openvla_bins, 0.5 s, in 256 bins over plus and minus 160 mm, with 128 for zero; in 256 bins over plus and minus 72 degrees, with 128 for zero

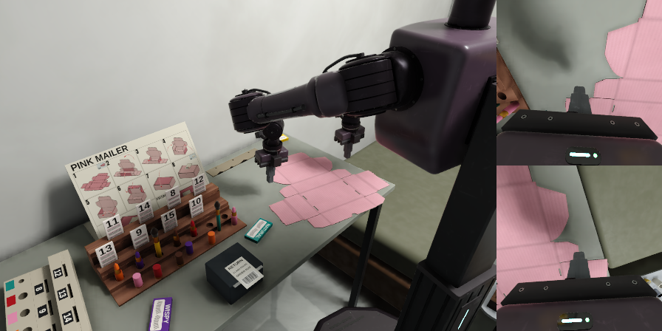R 401 -43 1423, 7 82 57, 90 -30 33, 0. L 80 49 1293, -2 85 53, 90 -21 38, 0. Base. Camera 1606, -1 -84 -55

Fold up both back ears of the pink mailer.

172 177 77 128 127 128 0 166 178 73 128 127 127 0 128 128 128
